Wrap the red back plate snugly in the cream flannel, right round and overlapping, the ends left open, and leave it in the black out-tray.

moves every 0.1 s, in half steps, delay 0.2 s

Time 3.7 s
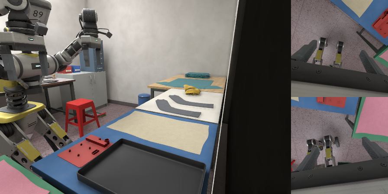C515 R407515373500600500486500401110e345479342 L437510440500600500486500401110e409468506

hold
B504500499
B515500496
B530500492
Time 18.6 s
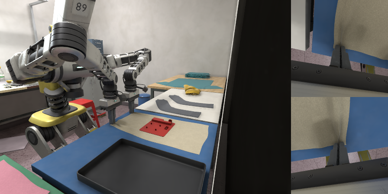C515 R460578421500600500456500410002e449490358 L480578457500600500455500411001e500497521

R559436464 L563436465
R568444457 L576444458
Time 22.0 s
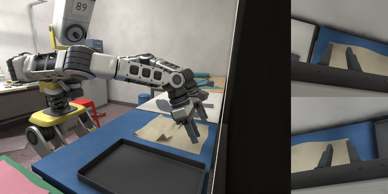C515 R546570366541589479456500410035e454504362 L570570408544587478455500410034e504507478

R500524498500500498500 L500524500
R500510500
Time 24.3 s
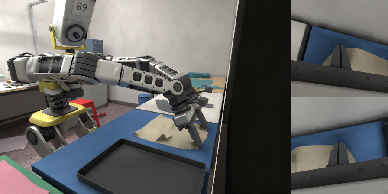C515 R546571371544587478456500410002e454502362 L566571406547585477456500410001e504504479

R416456547505500508500e467436469 L425456550505500510500
R410470548505500510500 L419470553505500510500
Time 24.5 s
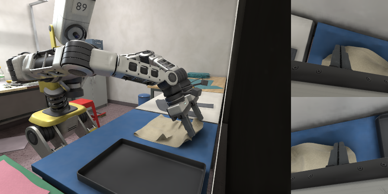C515 R541566374542588479456500410002e453499360 L561566409545586478455500410001e504501483

R407484550505500510500 L417484555505500512500
R407502552505500510500 L417502555505500512500
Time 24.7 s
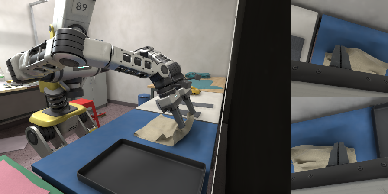C515 R532561379540589480456500410002e449492356 L554561414542588479455500410001e504495491

R409514552505500510500 L417514553505500512500
R409524552503502510500 L417524551505500512500e493490545
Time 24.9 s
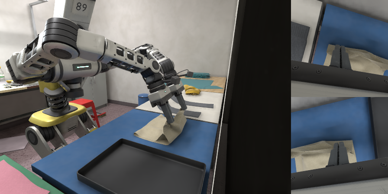C515 R520559385537591482456500410002e445486353 L543559421538590481455500410001e503491501

R413530549503502510500 L421530551505500512500e492492539
R424536542503500508500 L430536546505500510500
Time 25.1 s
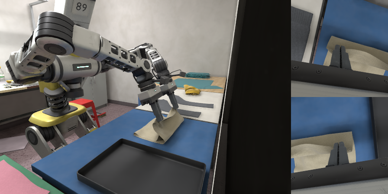C515 R510561391534593484456500410002e443484352 L534561427535592482455500410001e502490506

R437538535503500508500 L441538536505500508500
R451538529503500506500 L455538527
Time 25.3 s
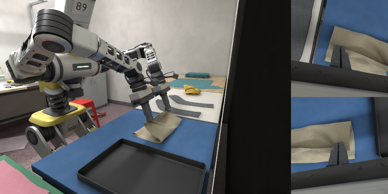C515 R503563395532593484455500411002e443484352 L527563431532593483455500410001e502489508

R464534522502500504500e509506507 L468534519502500504500
R481522512 L481522512
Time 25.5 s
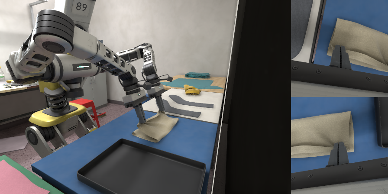C515 R497567398530594485455500411002e444485353 L521567435530594485455500410001e501490511

hold
hold
